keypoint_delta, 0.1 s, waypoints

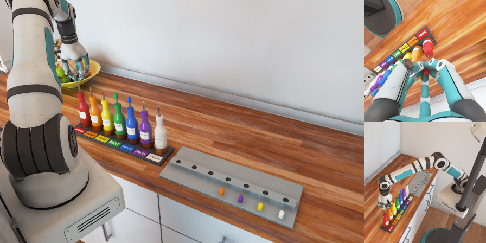R -430 521 1085, 0 100 -1, 46 0 89, 9, tips 0 -12 145, 12 -5 146, 8 11 146, -7 10 146, -10 -3 146. Base. Camera 774, -1 57 82, 100 1 0

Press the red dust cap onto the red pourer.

R490509506503500511495500494t500516489i477508483m488479484r515481483l520506486 B500500500
